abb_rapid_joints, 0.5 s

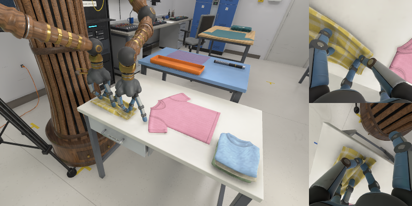R joints 16 58 -125 98 48 -66 3, 400 56 719, 1 0 -100, -16 99 0, 0, tips 0 -8 179, 115 0 177, 0 10 179, -116 0 177. L joints 44 43 -102 85 42 -78 -29, 593 127 720, 0 0 -100, -16 99 0, 0, tips 0 5 181, 115 0 177, 0 -12 180, -121 0 175. Torso joints 478. Base. Camera 1191 -205 1231, -63 53 -57, 61 79 6
T_ROB_R: MoveAbsJ [16.1,57.5,-125.3,98.1,48.4,-66.0,2.5], vmax, fine, tool0;
T_ROB_R: g_MoveTo 0.0;
T_ROB_R: Set_thumb [0.0,-7.9,179.0];
T_ROB_R: Set_index [115.4,-0.2,176.7];
T_ROB_R: Set_middle [-0.2,10.3,179.1];
T_ROB_R: Set_ring [-115.6,0.0,177.0];
T_ROB_L: MoveAbsJ [44.4,42.5,-102.3,84.9,42.3,-78.0,-29.4], vmax, fine, tool0;
T_ROB_L: g_MoveTo 0.0;
T_ROB_L: Set_thumb [0.0,5.0,180.7];
T_ROB_L: Set_index [115.4,0.0,177.2];
T_ROB_L: Set_middle [-0.1,-12.5,179.9];
T_ROB_L: Set_ring [-120.8,0.0,175.3];
Set_torso [478.2];
Set_base [0.0,0.0,0.0];

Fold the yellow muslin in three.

T_ROB_R: MoveAbsJ [16.5,57.8,-125.3,98.9,48.5,-66.3,2.6], vmax, fine, tool0;
T_ROB_R: Set_thumb [0.0,19.4,160.0];
T_ROB_R: Set_index [116.1,-0.2,176.6];
T_ROB_R: Set_middle [-0.2,-27.5,149.4];
T_ROB_R: Set_ring [-115.1,0.0,177.2];
T_ROB_L: MoveAbsJ [44.5,42.7,-102.3,85.6,42.3,-78.5,-29.1], vmax, fine, tool0;
T_ROB_L: Set_thumb [0.0,-25.2,160.0];
T_ROB_L: Set_index [116.2,0.0,176.9];
T_ROB_L: Set_middle [0.0,27.5,149.4];
T_ROB_L: Set_ring [-115.5,0.0,176.7];
Set_base [0.2,0.0,0.0];
